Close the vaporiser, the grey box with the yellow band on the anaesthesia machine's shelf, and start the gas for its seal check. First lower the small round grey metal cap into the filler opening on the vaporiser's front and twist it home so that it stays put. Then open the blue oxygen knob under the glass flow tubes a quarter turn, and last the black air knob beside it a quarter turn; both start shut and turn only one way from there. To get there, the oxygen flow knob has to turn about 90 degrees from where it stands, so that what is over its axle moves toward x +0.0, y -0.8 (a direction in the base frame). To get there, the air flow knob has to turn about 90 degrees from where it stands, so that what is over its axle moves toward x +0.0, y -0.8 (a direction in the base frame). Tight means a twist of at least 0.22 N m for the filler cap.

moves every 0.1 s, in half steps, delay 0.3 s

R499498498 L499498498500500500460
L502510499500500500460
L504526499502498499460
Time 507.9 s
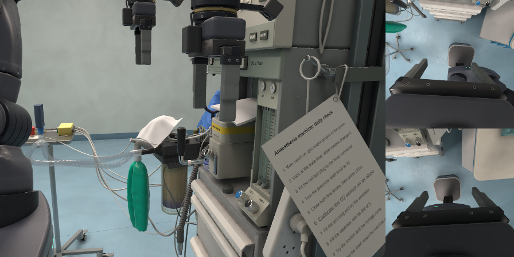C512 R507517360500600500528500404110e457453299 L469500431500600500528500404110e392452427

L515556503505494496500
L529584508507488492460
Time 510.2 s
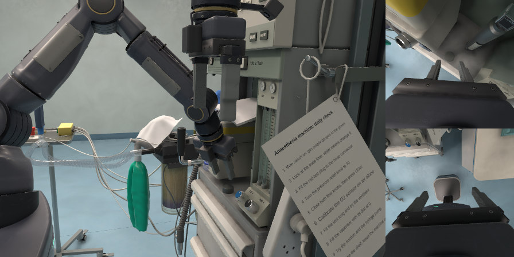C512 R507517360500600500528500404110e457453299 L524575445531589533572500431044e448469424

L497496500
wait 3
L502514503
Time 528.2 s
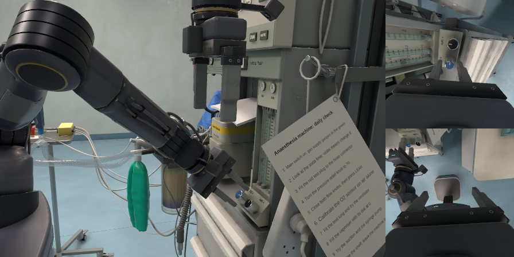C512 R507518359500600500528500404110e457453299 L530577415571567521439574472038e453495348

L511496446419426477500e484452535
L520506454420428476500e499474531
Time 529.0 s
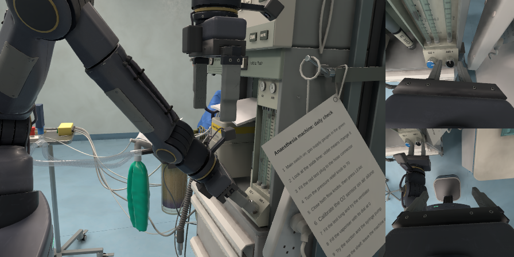C512 R507517359500600500528500404110e457453299 L533576403572566522522507403038e448477361

hold
hold
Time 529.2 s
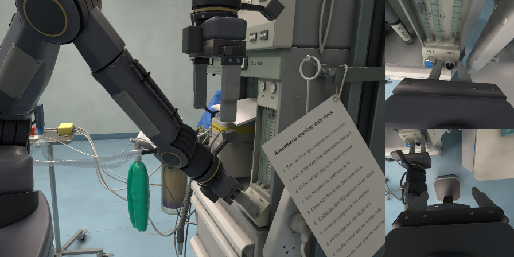C512 R507518359500600500528500404110e457453299 L535578403571567522529500404038e451479362

hold
hold
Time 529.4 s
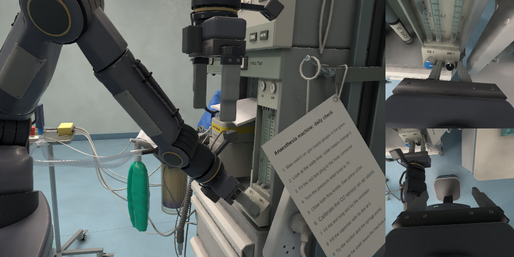C512 R507517359500600500528500404110e457453299 L535578404571567521528500404038e451478363

L496498501503502500500
L496498501519518505500
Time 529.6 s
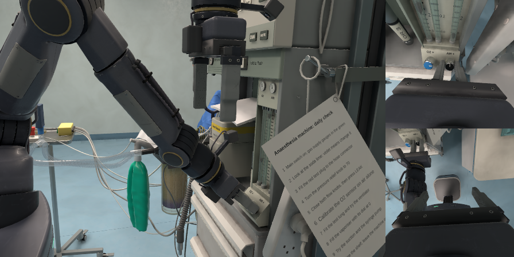C512 R507517359500600500528500404110e457453299 L535578403571567521528500404024e451478364

L496498501539536511500
L496498501561556516500
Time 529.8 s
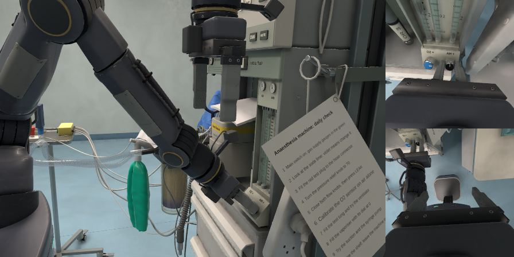C512 R507517359500600500528500404110e457453299 L535578403571567521528500404024e451478364

L496498501574568521500
L496498501581574523500
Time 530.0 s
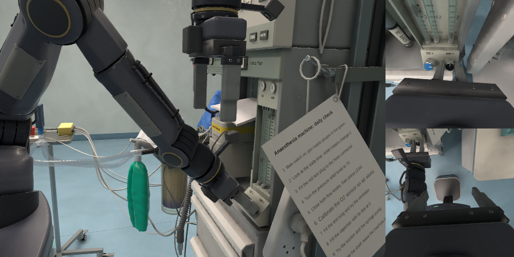C512 R507518359500600500528500404110e457453299 L535578403571567521520509402024e451479363

L497498502580572524500e494542449
L497498502576570522500
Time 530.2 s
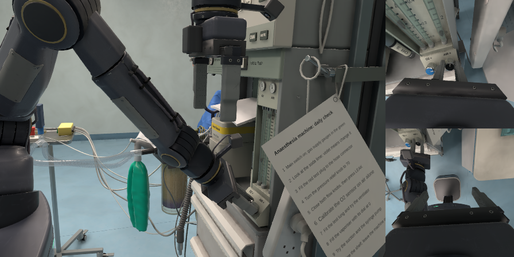C512 R507517359500600500528500404110e457453299 L535578403572566521498532405024e451481360

L497498502572564520500
L497498502558552516500
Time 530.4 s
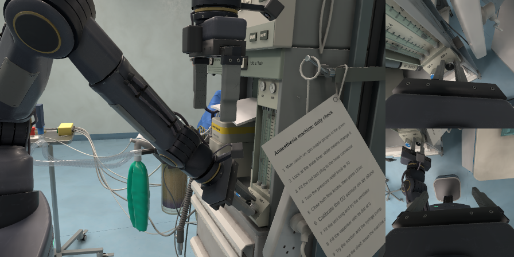C512 R507517359500600500528500404110e457453299 L535578403572567521471556422024e450484355

L497498502541538511500
L497498502522520506500
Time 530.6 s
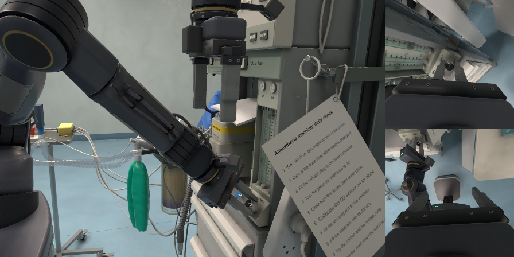C512 R507517359500600500528500404110e457453299 L535578403571567521450570449024e450488350

hold
hold
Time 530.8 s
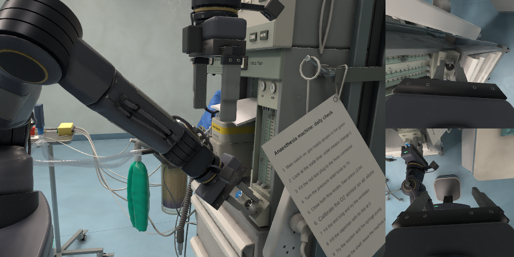C512 R507517359500600500528500404110e457453299 L535578403571567521438574473024e449492346

L497498502502498499518
hold
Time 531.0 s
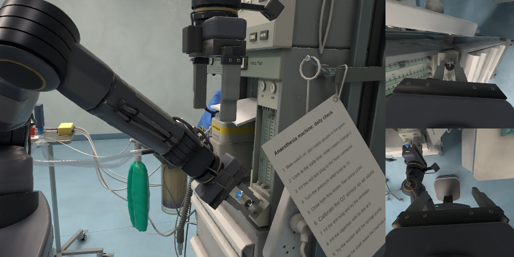C512 R507517359500600500528500404110e457453299 L535578403571567521436574481024e449495344

hold
hold
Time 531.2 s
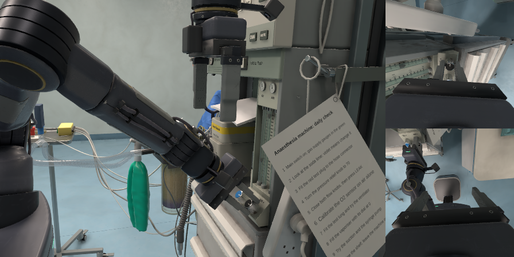C512 R507517359500600500528500404110e457453299 L535578403571567521435574482024e449495344

L499498498499500498500
hold
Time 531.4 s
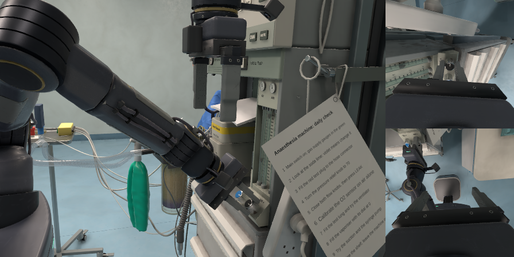C512 R507517359500600500528500404110e457453299 L535578404571567521436574482032e448495344

L497498500
L489492499
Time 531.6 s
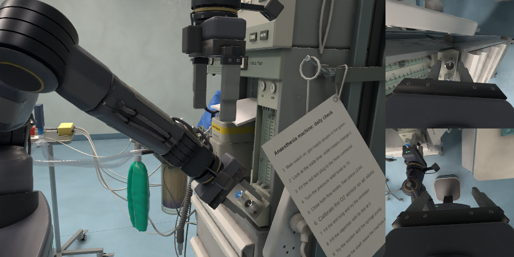C512 R507517359500600500528500404110e457453299 L535578404571567522436574482042e448495344

L478482494
L464466490
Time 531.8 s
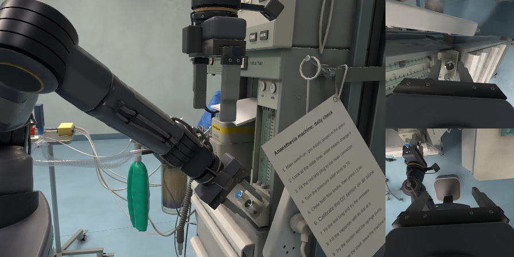C512 R507517359500600500528500404110e457453299 L535578404571567521436575481042e448495344

L455456487500500500520
L448450485e445452492
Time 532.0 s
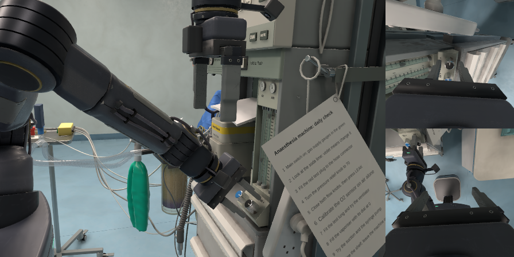C512 R507518359500600500528500404110e457453299 L534577403571567521436575481042e448495343

L449454486e444454496
L459464489e454462500
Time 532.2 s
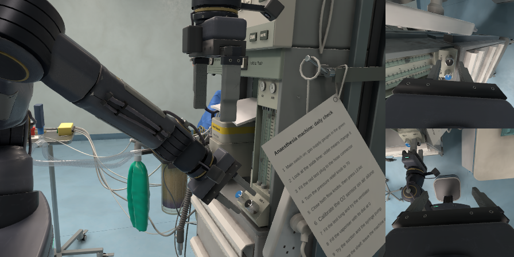C512 R507517359500600500528500404110e457453299 L530573402572567521436575481042e445492343

L471474492
L486486498
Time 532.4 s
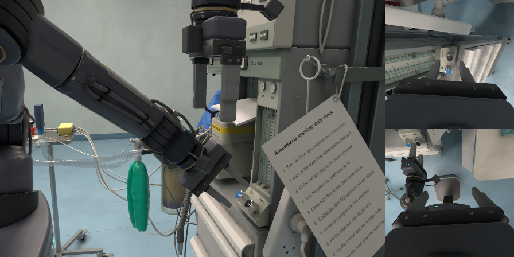C512 R507517359500600500528500404110e457453299 L525568400572567521436575482054e439487342

L494494499
hold
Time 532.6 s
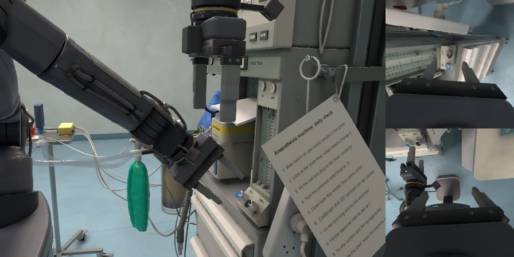C512 R507517359500600500528500404110e457454299 L521565399572567521436575481062e433482342

hold
hold
